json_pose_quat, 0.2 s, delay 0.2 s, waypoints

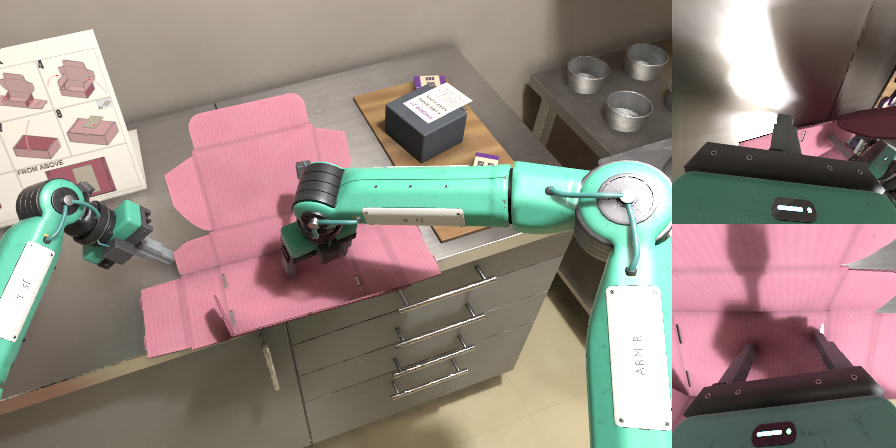R 667 -110 17, 22 3 -97, 14 -99 0, 88. L 756 133 28, -2 -56 -83, -2 -83 56, 0. Base. Camera 105 15 786, 62 -18 -76, -32 -95 -4
{"right": {"position": [0.667, -0.110, 0.017], "rotation": [0.008, -0.991, -0.071, -0.113], "gripper": 0.088}, "left": {"position": [0.756, 0.133, 0.028], "rotation": [0.295, 0.955, -0.011, -0.008], "gripper": 0.000}, "base": [0.000, 0.000, 0.000]}

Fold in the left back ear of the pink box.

{"right": {"position": [0.664, -0.110, 0.002], "rotation": [0.004, -0.991, -0.076, -0.107], "gripper": 0.089}, "left": {"position": [0.741, 0.097, 0.025], "rotation": [0.373, 0.928, -0.018, 0.020]}}
